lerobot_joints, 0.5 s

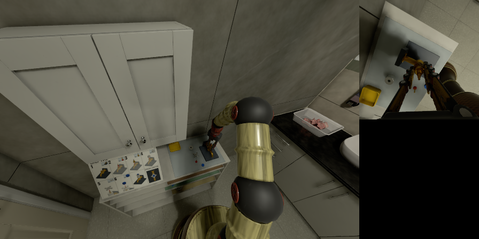R joints 8 28 20 96 0 35 -144, 602 -76 118, 0 0 -100, -70 -72 0, 26. Torso joints 270. Camera 60 190 964, 71 -1 -70, -2 -100 0
{"j1.pos": 7.7, "j2.pos": 28.4, "j3.pos": 20.3, "j4.pos": 96.4, "j5.pos": 0.2, "j6.pos": 34.9, "j7.pos": -143.6, "grip.pos": 20, "t1.pos": 269.6}

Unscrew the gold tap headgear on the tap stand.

{"j1.pos": 7.8, "j2.pos": 28.3, "j3.pos": 20.6, "j4.pos": 96.2, "j5.pos": -0.1, "j6.pos": 34.9, "j7.pos": -165.5, "grip.pos": 28, "t1.pos": 269.6}
